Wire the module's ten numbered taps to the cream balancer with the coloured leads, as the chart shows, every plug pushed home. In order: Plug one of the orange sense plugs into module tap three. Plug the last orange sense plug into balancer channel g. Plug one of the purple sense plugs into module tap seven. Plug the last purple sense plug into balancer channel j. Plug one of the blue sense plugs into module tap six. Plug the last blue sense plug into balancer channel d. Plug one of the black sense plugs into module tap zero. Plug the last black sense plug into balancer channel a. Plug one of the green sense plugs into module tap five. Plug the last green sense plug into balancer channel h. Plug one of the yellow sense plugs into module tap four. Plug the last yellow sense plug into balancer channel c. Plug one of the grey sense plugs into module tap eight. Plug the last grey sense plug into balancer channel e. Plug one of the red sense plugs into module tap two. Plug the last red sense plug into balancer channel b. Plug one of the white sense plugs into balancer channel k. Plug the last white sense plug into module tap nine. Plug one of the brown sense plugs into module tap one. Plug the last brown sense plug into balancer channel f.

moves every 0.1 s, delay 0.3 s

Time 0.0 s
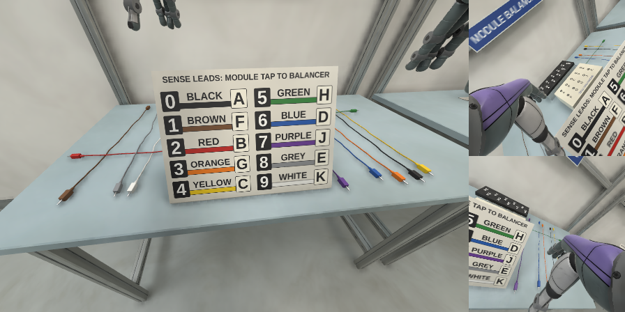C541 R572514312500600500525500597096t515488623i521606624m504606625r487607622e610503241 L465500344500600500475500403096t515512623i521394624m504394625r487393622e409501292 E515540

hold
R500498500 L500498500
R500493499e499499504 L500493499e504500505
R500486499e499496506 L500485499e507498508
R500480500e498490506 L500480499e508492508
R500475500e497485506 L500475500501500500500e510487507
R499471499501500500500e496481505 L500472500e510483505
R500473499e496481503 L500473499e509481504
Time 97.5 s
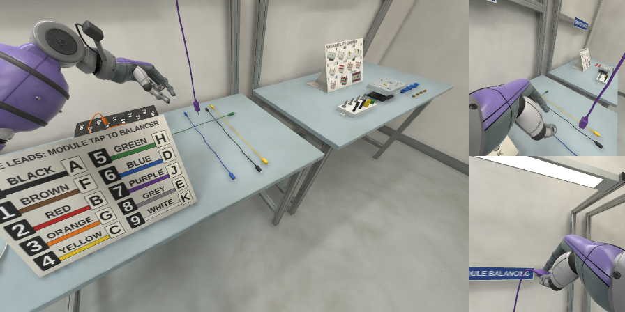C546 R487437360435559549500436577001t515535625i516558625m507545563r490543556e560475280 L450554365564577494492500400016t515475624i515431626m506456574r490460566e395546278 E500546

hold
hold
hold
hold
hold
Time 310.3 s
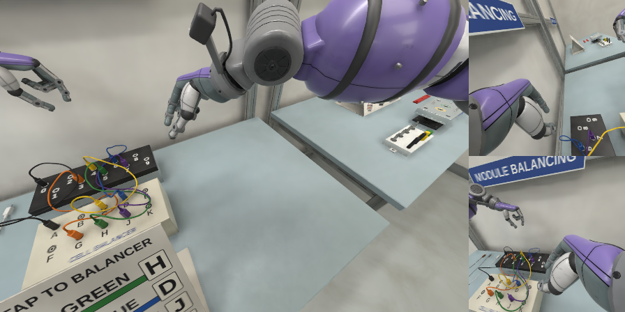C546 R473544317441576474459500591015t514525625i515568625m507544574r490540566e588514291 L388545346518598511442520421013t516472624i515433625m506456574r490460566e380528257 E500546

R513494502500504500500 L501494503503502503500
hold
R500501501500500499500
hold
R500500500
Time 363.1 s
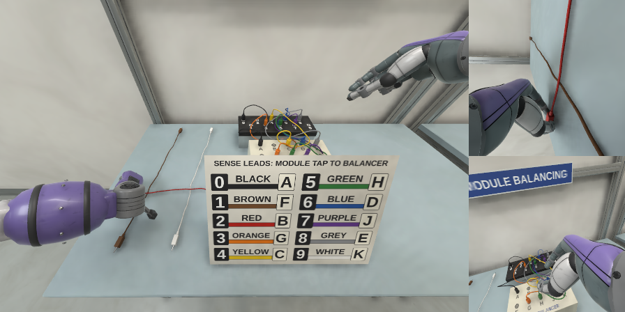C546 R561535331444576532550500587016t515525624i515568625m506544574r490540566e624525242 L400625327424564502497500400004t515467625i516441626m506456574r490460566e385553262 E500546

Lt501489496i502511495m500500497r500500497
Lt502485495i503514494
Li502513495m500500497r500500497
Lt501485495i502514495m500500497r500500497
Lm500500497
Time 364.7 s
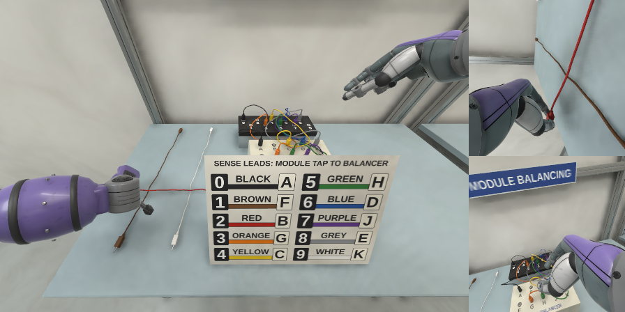C546 R558535331443576531547500588016t515525624i515568625m506544574r490540566e624525244 L401615327425566503497501400002t515466624i516443625m506456564r490458556e383549260 E500546

R488500502500497500500 L527461506506506482500
R488500502500496500500 L527461505506506482500
R488500501500496500500 L526462505506506482500
R488500501500496500500 L527462506506506482500
R488500501500496500500 L526462506506506482500
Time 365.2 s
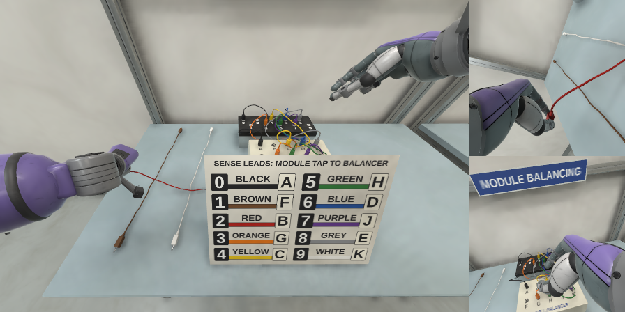C546 R551535332441576527541500591016t515525624i515568625m506544574r490540566e622524249 L415594330448584517488513402002t515466624i516443625m506456563r490458556e378540252 E500546

R488500502500497500500e497495508 L527462506506506482500
R488500502500497500500 L526462505506506483500
R488500502500497500500 L526463505506506482500
R488501501500496500500 L526464506506506482500
R487500501500496500500 L526463506506506482500e500492500
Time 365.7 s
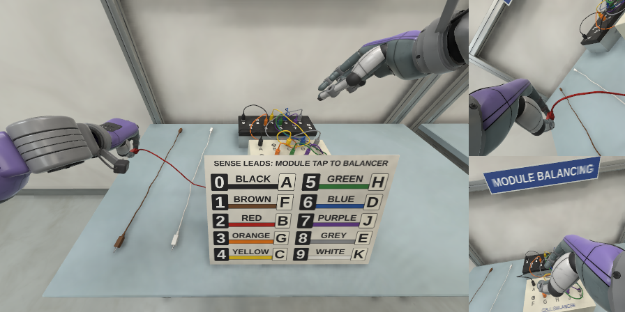C546 R544535332440576523535500594016t515525624i515568625m506544574r490540566e621522253 L430575334478593531484528405002t515466624i516443625m506456563r490458556e377535249 E500546

R488500501500496500500 L526464506506506483500e500493502
R488501502500496500500 L527463506507506482500e501494503
R488500502500497500500 L527464506506506482500
R488500501500497500500 L526463506506506482500t503486495m500499499r500499500
R488501501500497500500 L526465507506506482500
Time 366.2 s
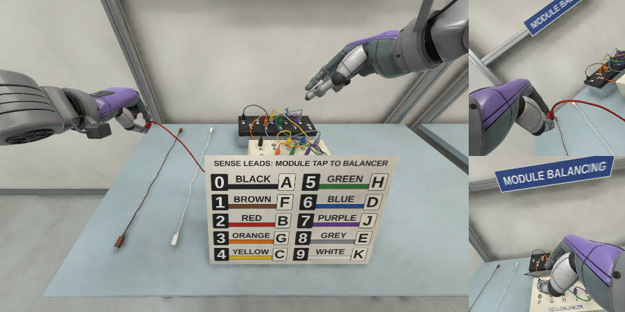C546 R538535333438577518529500596016t515525624i515568625m506544574r490540566e619522258 L445555337511590542486543411002t515466624i516443625m506456563r490458556e377531249 E500546

R488500502500496500500 L526465506507506482500
R488500502500496500500 L527465506507506482500
R488501501500496500500 L526465507507506482500
R488500501500497500500 L525466506506506483500
R488500502500497500500 L522467505505505486500
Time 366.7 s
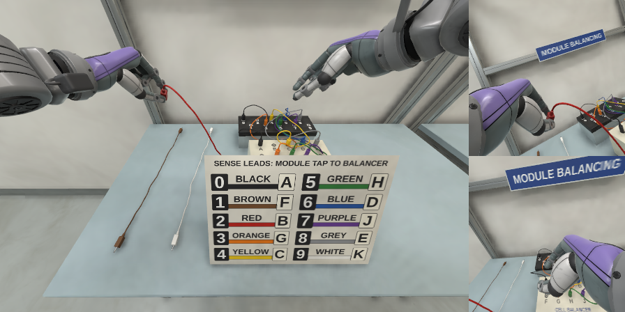C546 R532536333438577515523500597016t515525624i515568625m506544574r490540566e617521262 L459538340540578548491555417002t515466624i516443625m506455562r490457556e378531253 E500546

R488500502500497500500 L515469503503504491500
R488501501500496500500 L508471502502502495500e503492508
R488500501500496500500e496496506 L502474501e503487505
R487500501500496501500 L500474500501500499500
R488500501500497501500 L500474500
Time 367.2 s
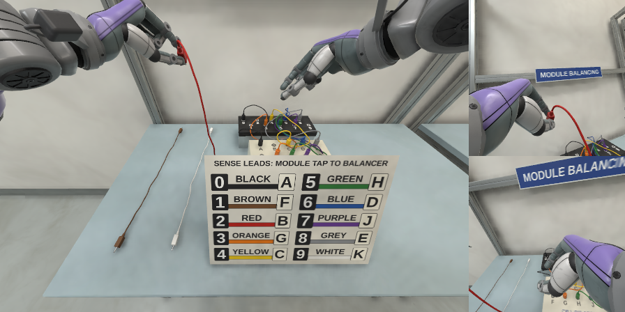C546 R525536334437577511517500599016t515525624i515568625m506544574r490540566e614521267 L472518343563560549499564423002t515466624i516443625m506455562r490457556e382530262 E500546

R488502501500497500500 L500474500
R488500502501497500500 L500473500
R488500502500496500500 L500472500
R488500501500496500500 L500466500
R488500501500496500500 L499459500
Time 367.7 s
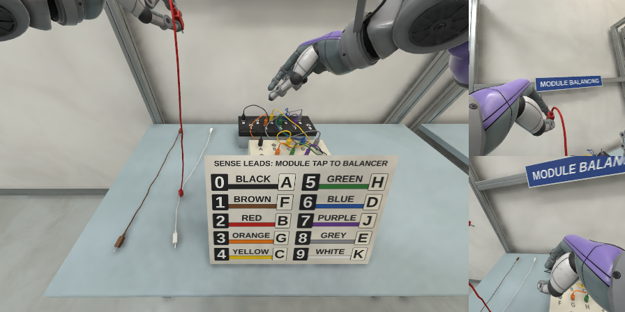C546 R519536335436577507511500599016t515525624i515568625m506544574r490540566e611520270 L472506343564558549500565424002t515466624i516443625m506455562r490457556e383526264 E500546

R488500502500497500500 L500451500
R488500502500497500500 L500446500e514472512
R487500501500497500500 L500444500
R488500501500496500500 L500445500
R488502502500496500500 L500446501
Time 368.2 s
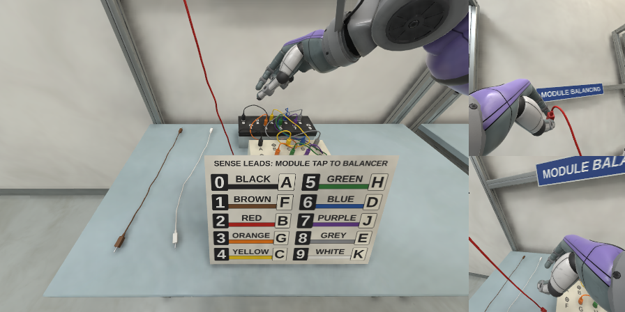C546 R513536335436577502504500600016t515525624i515568625m506544574r490540566e608519275 L472487343564558549500564424002t515466624i516443625m506455562r490457556e387518269 E500546

R488500502501497500500 L500444500e523468509
R488500501500497500500 L500445500e524467506
R488500501500496500500 L500445499e527465504
R488498501501496501500 L500443499
R488502501500497501500 L500448501
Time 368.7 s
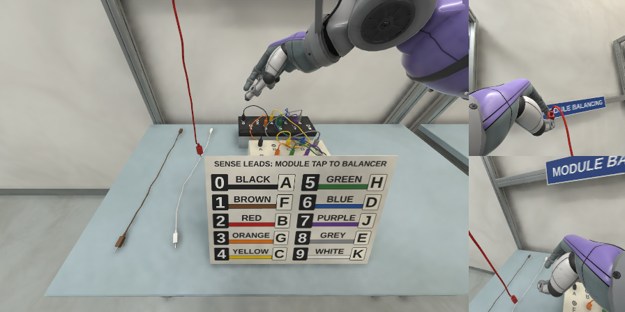C546 R506537336436577498497500600016t515525624i515568625m506544574r490540566e603519280 L472455343564559549500564423002t515466624i516443625m506455562r490457556e400498276 E500546

R491500501500498500500 L500458500
R494500501500498500500 L500470500
R497500500 L499485500
R499500500
hold
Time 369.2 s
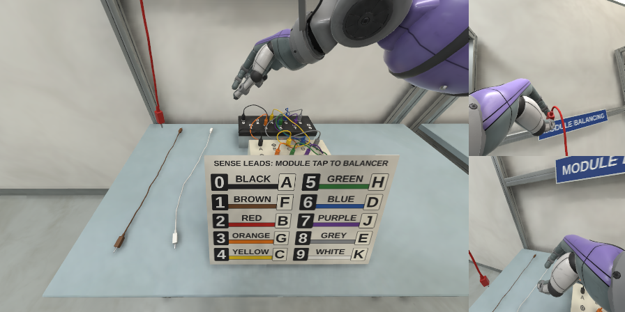C546 R500536336436576495492500600016t515525624i515568625m506544574r490540566e600519283 L472431343565559549499564423002t515466624i516443625m506455562r490457556e413484276 E500546

hold
hold
hold
hold
hold
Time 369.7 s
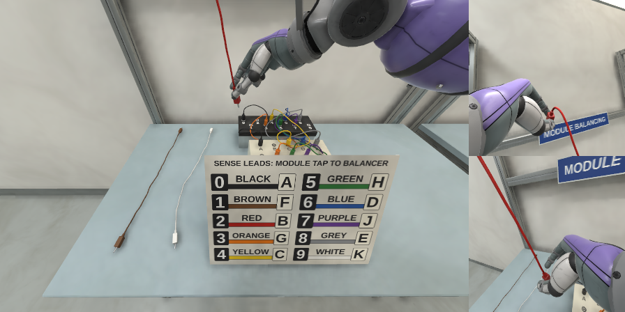C546 R500536336436576494491500600016t515525624i515568625m506544574r490540566e600519283 L472427343564558549500564424002t515466624i516443625m506455562r490457556e416482276 E500546

hold
hold
hold
hold
hold
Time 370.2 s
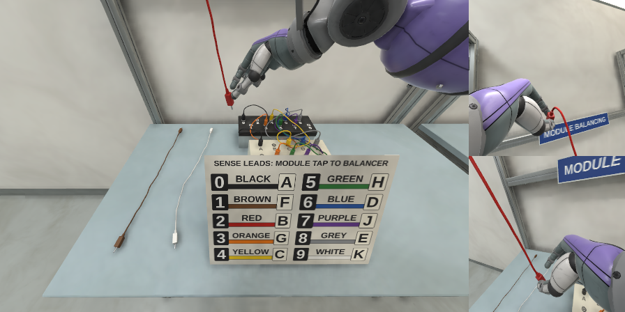C546 R500536336436576494491500600016t515525624i515568625m506544574r490540566e600519283 L472427343564558549500565424002t515466624i516443625m506455562r490457556e415482276 E500546

hold
hold
hold
hold
hold
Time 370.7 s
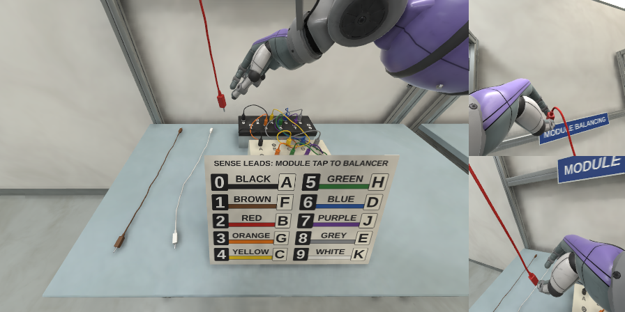C546 R500536336436576494491500600016t515525624i515568625m506544574r490540566e600519283 L472428343564558549500565424002t515466624i516443625m506455562r490457556e415482276 E500546

hold
hold
hold
hold
hold
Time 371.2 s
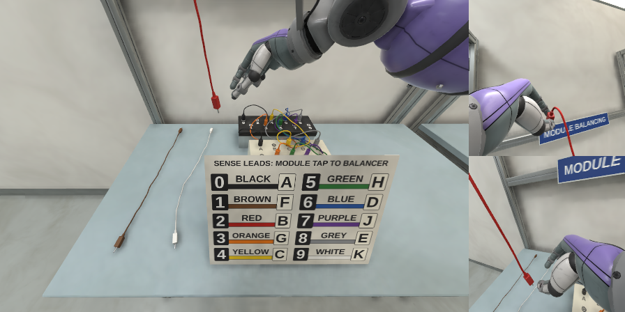C546 R500536336436576494491500600016t515525624i515568625m506544574r490540566e600519283 L472428343564558549500565424002t515466624i516443625m506455562r490457556e415482276 E500546

hold
hold
hold
hold
hold
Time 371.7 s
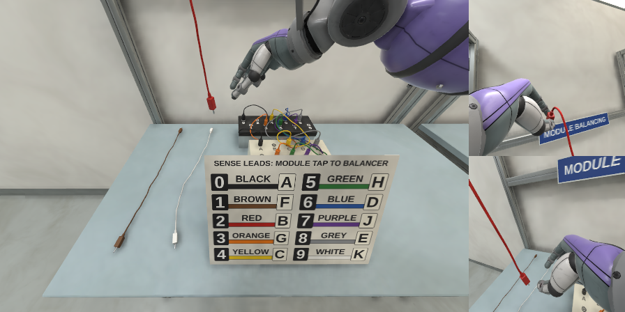C546 R500536336436576494491500600016t515525624i515568625m506544574r490540566e600519283 L472427343564558549500565424002t515466624i516443625m506455562r490457556e415482276 E500546

hold
hold
hold
hold
hold
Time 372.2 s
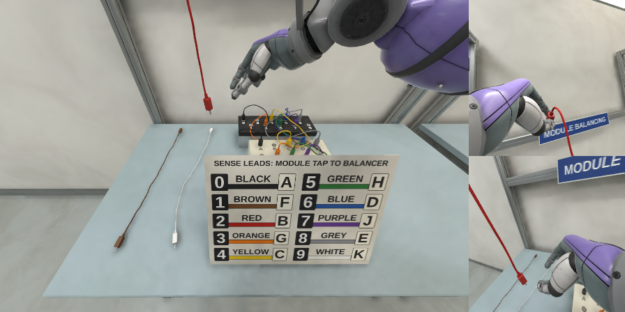C546 R500536336436576494491500600016t515525624i515568625m506544574r490540566e600519283 L472428343564558549500565424002t515466624i516443625m506455562r490457556e415482276 E500546

hold
hold
hold
hold
hold
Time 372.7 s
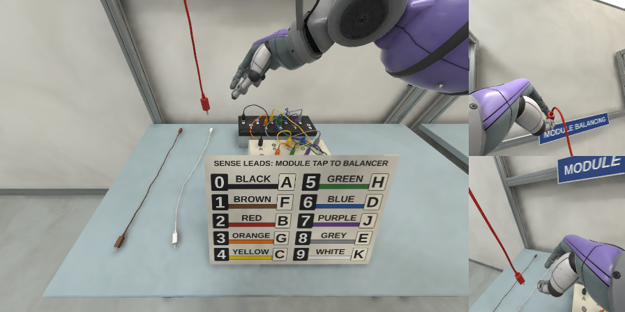C546 R500536336436576494491500600016t515525624i515568625m506544574r490540566e600519283 L472428343564558549500565424002t515466624i516443625m506455562r490457556e415482276 E500546

hold
hold
hold
hold
hold
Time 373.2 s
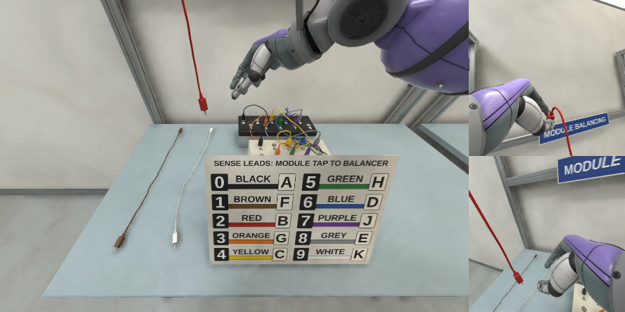C546 R500536336436576494491500600016t515525624i515568625m506544574r490540566e600519283 L472428343564558549500565424002t515466624i516443625m506455562r490457556e415482276 E500546

hold
hold
hold
hold
hold
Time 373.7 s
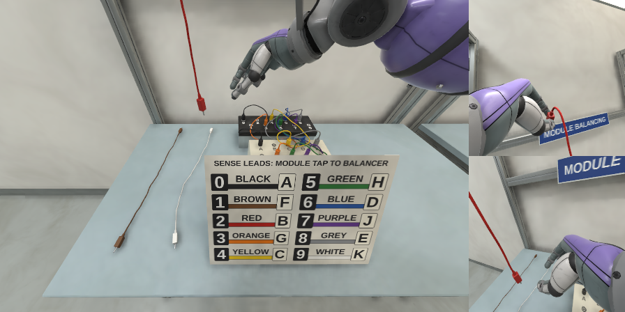C546 R500536336436576494491500600016t515525624i515568625m506544574r490540566e600519283 L472428343564558549500565424002t515466624i516443625m506455562r490457556e415482276 E500546

hold
hold
hold
hold
hold
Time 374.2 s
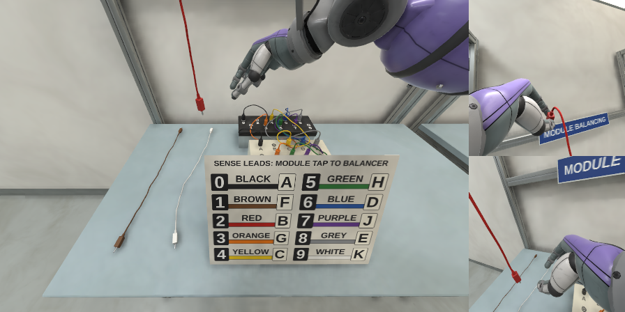C546 R500536336436576494491500600016t515525624i515568625m506544574r490540566e600519283 L472428343564558549500565424002t515466624i516443625m506455562r490457556e415482276 E500546

hold
hold
hold
hold
hold
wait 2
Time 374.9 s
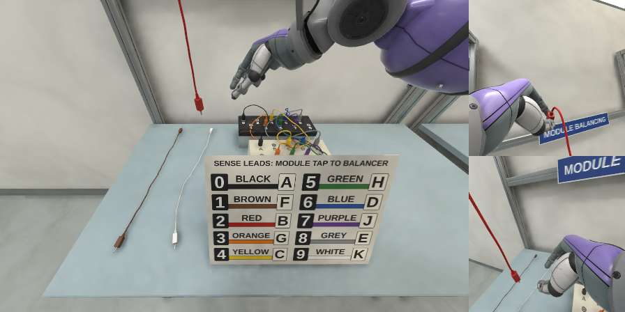C546 R500536336436576494491500600016t515525624i515568625m506544574r490540566e600519283 L472428343564558549500565424002t515466624i516443625m506455562r490457556e415482276 E500546

hold
R498501501500497500500
R496501502500493499500e498500502
R493502503500488499500e494500505
R490503504500485499500
R489505505500483499500
R489503505500482499500
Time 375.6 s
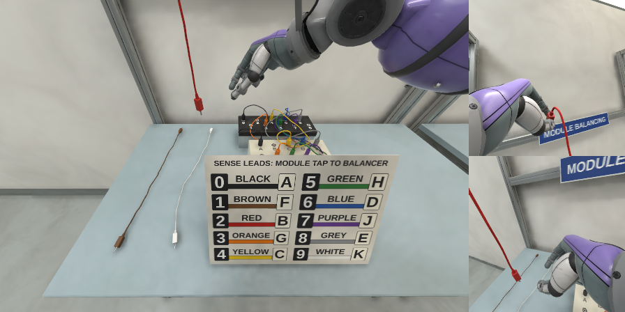C546 R499537337437577490484500599016t515525624i515568625m506544574r490540566e599519285 L472428343564558549500565424002t515466624i516443625m506455562r490457556e415482276 E500546

R490503505500482500500
R489503504500483500500
R489504504500482499500
R488503505500482499500
R488503505500482499500
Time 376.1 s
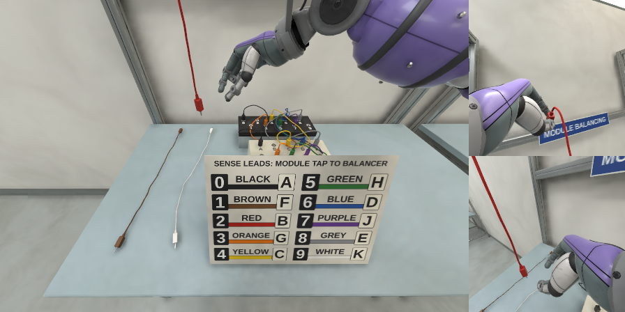C546 R494539338443578473458500591016t515525624i515568625m506544574r490540566e593523290 L472428343564558549500565424002t515466624i516443625m506455562r490457556e415482276 E500546

R488504504501482499500
R489503504501482499500
R489503504500483500500
R490502503500487500500e473508510
R493502502500491499500e476514508
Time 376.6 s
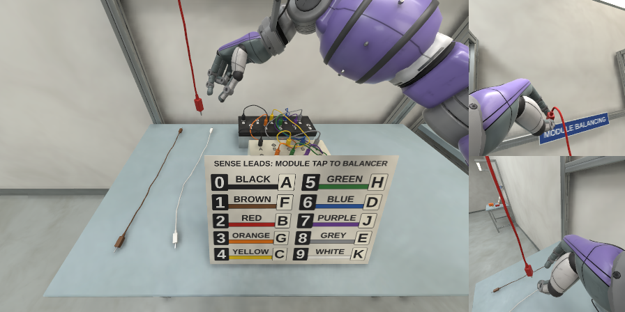C546 R489540340456578457431501572016t515525624i515568625m506544574r490540566e581527297 L472428343564558549500565424002t515466624i516443625m506455562r490457556e415482276 E500546

R497501501500495499500e486510504
R500501500
hold
hold
hold
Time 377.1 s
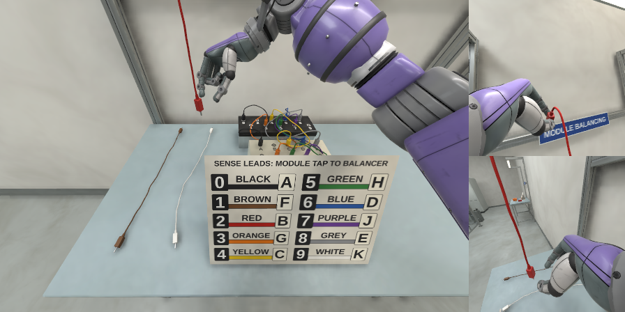C546 R485541341467579448417502556016t515525624i515568625m506544574r490540566e568531302 L472428343564558549500564424002t515466624i516443625m506455562r490457556e415482276 E500546

hold
hold
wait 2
R497501496
R494502492500500501500t500502500i500498500
R491503488t501507499i501494499m500500498r500500498
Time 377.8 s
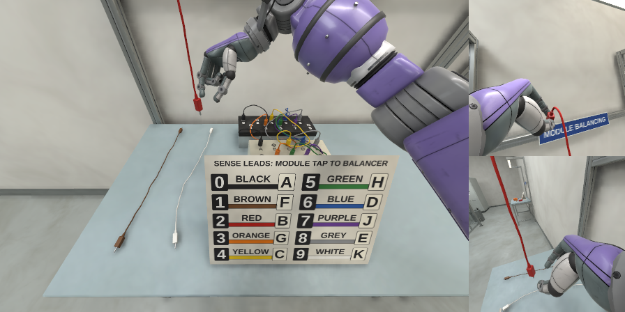C546 R485541341467579448417502556016t515525624i515568625m506544574r490540566e568531302 L472428343564558549500565424002t515466624i516443625m506455562r490457556e415482276 E500546

R489502486t500500501i500501500m500500501r500500501
R491501488t500504499i500496499m500500499r500500499
R494500492t499498501i499502501m500500501r500500501
R498500497t500503500i500497500
Rt500498501i500502501
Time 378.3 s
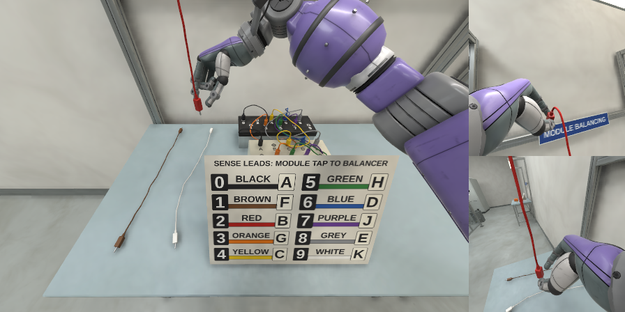C546 R481542335466579448417501556012t515528624i516566625m506544574r490540566e569533302 L472428343564558549500565424002t515466624i516443625m506455562r490457556e415482276 E500546

Rt500498500i500501500
Rt500504500i500496500
hold
hold
Rt500504500i500496500
Rt499504500i500496500
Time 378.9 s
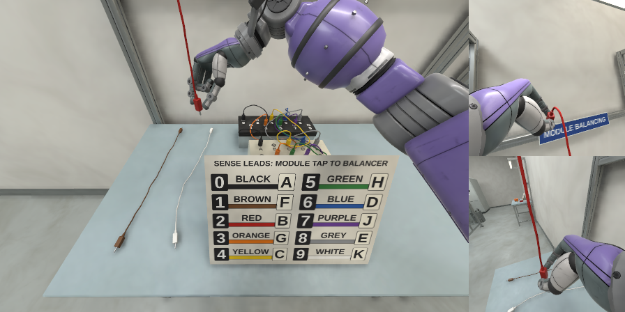C546 R480542334466578448417501556009t515530624i516564625m507544574r490540566e570533302 L472428343564558549500565424002t515466624i516443625m506455562r490457556e415482276 E500546

Ri500496500
Rt500502499i500498499
Rt501507497i501493497m500500499r500500498
Rt502512496i502488496m500500497r500500497
Rt502514496i502487496
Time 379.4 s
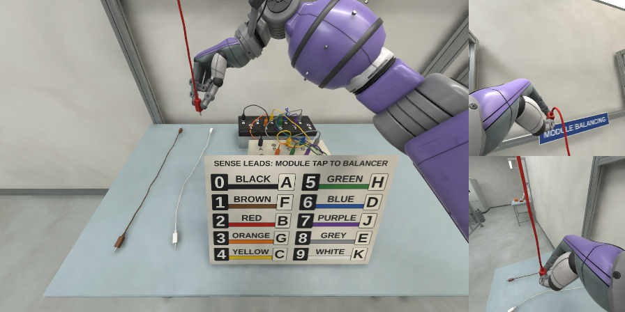C546 R480542334466578448417501556002t515534625i516560626m506544574r490540566e570533302 L472428343564558549500565424002t515466624i516443625m506455562r490457556e415482276 E500546

Rt502513496m500500497r500500497
Rm500500497r500500497
Ri502487495m500500497
Rm500500497r500500497
hold
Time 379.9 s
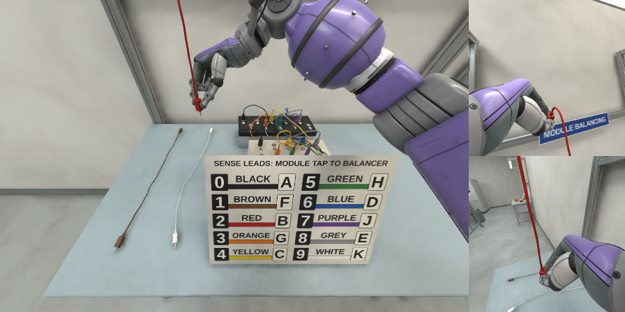C546 R480542334466578448417501556001t515536624i516559625m507544571r490540562e570533302 L472428343564558549500565424002t515466624i516443625m506455562r490457556e415482276 E500546

Rm500500497r500501497
hold
Rm500500497r500501498
hold
Rm500501498r500501499
R502501500500502500500 L499502500499500500500
R507501500500505500500 L497505499498499500500
R515503500500509500500 L493511498497499500500
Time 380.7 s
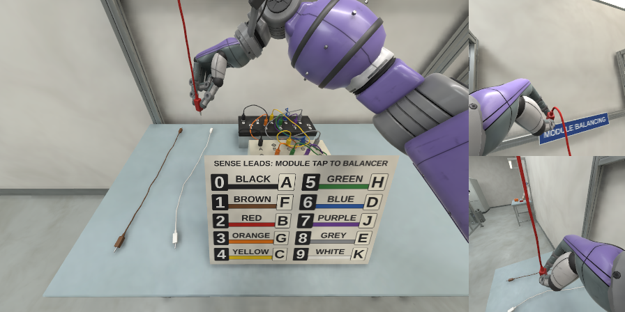C546 R480542334466578448417501556001t515536624i516558625m507544564r490542556e570533301 L472428343564558549500565424002t515466624i516443625m506455562r490457556e415482276 E500546

R523504500500514500500 L490517496496498500500
R529506500500517501500 L487522494494498499500
R531506500500519501500 L486523493493498499500
R531506500500519501500 L486524494493498499500
R530505500500519500500 L486524495494498500500e482511492
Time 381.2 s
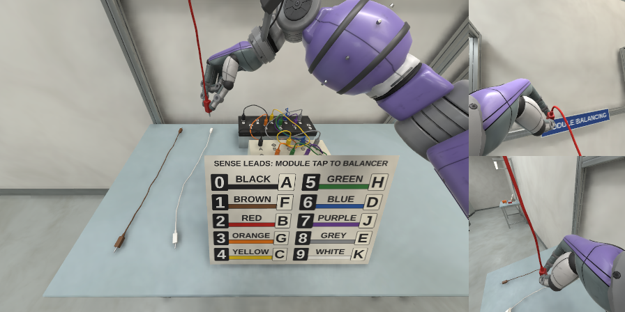C546 R489544335457578456429501571001t515536624i516558625m507545563r490542556e582534297 L468434342564561547503560420002t516466624i516443625m506455562r490457556e410486275 E500546

R530506500500519500500 L486524495494498500500
R529505499500518501500 L486523494493498499500
R530506499500518501500 L486523493493498499500
R530506500500519500500 L485524494493498500500
R530505499500519500500 L486525495493498500500
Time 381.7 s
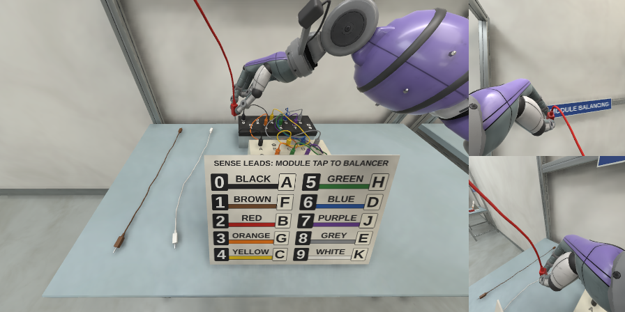C546 R502546335444578472455500589001t515536624i516558625m507545563r490542556e597535287 L462445339563565544506552415002t516466624i516443625m506455562r490457556e402491272 E500546

R528503498500517501500 L488529495493498499500
R528502498499515501500 L491535495492498499500
R527499497499514500500 L494544496491497499500e482520489
R526496495500513500500 L497549497490496499500e483519488
R526494495500512500500 L498552497489496499500e483520486
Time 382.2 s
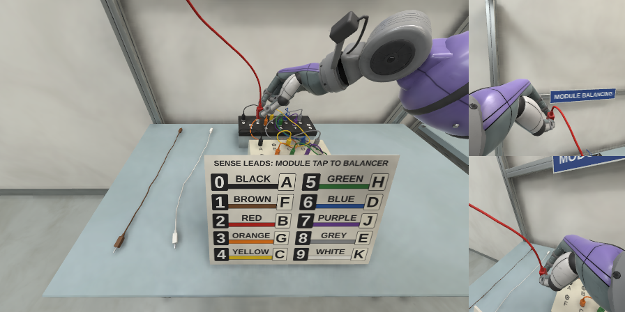C546 R517549335437577491485499599001t515536624i516558625m507545563r490542556e609535274 L455459335562568538511541409002t516466624i516443625m506455562r490457556e394498269 E500546

R527495495500511500500 L498554497489497499500
R526495495500511500500 L498554497489497499500
R525494495500511500500 L498554497489497499500
R525494495500512500500 L498553497489497499500
R525494495500512500500 L498553497490497499500
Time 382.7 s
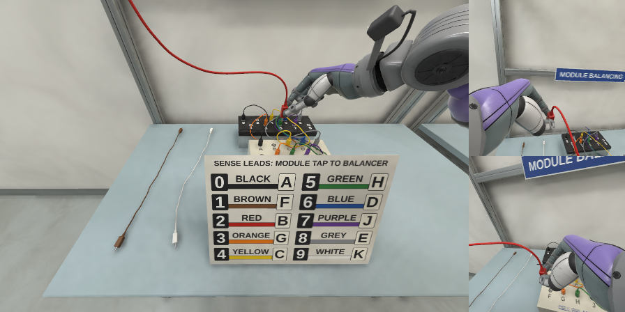C546 R532547333436577507510500600001t515536624i516558625m507545563r490542556e618532261 L453489333562573528518522404002t516466624i516443625m506455562r490457556e384511261 E500546

R526494495500511500500 L498553496490496499500
R523495496499510500500 L499547497491497499500
R517497496499508500500 L499535498492498500500
R510498498500504500500 L499521499495499500500e497503495
L500510499498499500500e498499496
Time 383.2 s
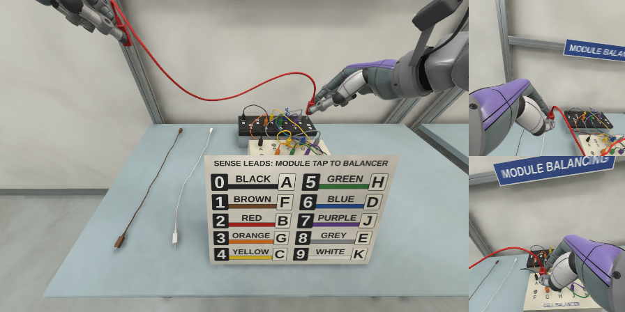C546 R546544332439577519530500595001t515536624i516558625m507545563r490542556e622530251 L452516331562576519525504403002t516466624i516443625m506455562r490457556e379521255 E500546

R501500500500501500500 L500502500
hold
hold
hold
hold
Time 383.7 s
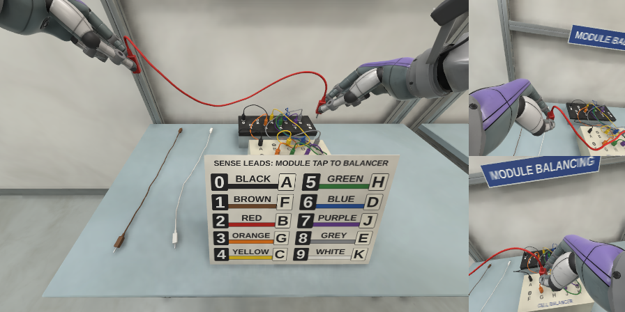C546 R548543331439576522534500594001t515536624i516558625m507545563r490542556e623530249 L452522331562577517526500403002t516466624i516443625m506455562r490457556e379521254 E500546

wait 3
B502499499
B509495497
B521487493
B535479490
B546473486
Rt503513496i502488496m500500499r499501500 B551470484
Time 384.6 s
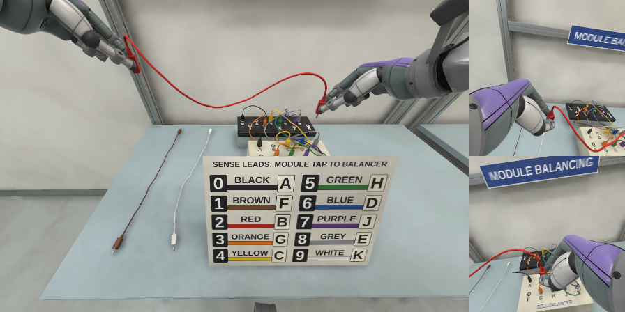C546 R548543331440577522534500594001t515536624i516558625m507545563r490542556e623530249 L452521331562576517526500403002t516466624i516443625m506455562r490457556e379521254 E500546

B552469484
B548471485
B541476487
B530482490
B517490495
